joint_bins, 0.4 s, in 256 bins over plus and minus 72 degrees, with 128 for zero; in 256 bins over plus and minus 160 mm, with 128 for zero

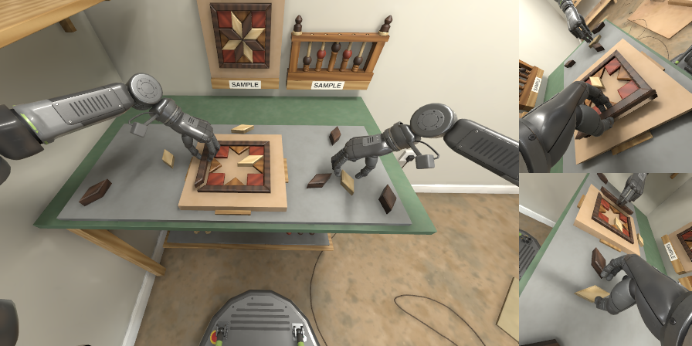R joints 78 64 -78 97 109 -61 -48, 469 -256 66, 0 1 -100, 28 96 1, 41, tips 15 19 124, 24 75 125, 6 75 126, -10 40 66, -21 39 60. L joints 97 45 -100 81 126 -63 -65, 518 174 82, 0 1 -100, 1 100 1, 15, tips 15 -32 124, 24 -62 125, 6 -62 125, -10 -42 56, -22 -42 51. Torso joints 255. Base. Head 1 47. Camera 108 0 517, 62 1 -78, 1 -100 0

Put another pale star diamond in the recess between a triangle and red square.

127 130 129 127 130 127 124 110 128 128 128 128 128 128 128 128 128 128 128 128 128 128 128 128 128 128 128 128 128 128 1 128 128 128 128 128 128 128 128 128 128 128 128 128 128 128 128 128 128 128 128 128
